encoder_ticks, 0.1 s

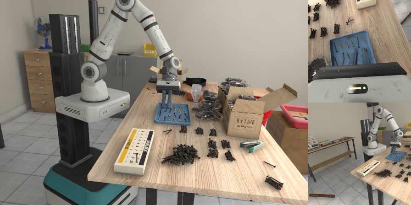R joints -20 23 125 -60 51 -39, 510 5 54, 24 -63 -74, -95 -30 -6, 12. Torso joints 339. Base. Camera 969 -876 412, -48 81 -33, 85 52 4
1821,2310,3467,1362,2623,1606,12,339,0,0,2048

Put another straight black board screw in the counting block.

1801,2334,3470,1320,2649,1604,12,339,0,0,2048
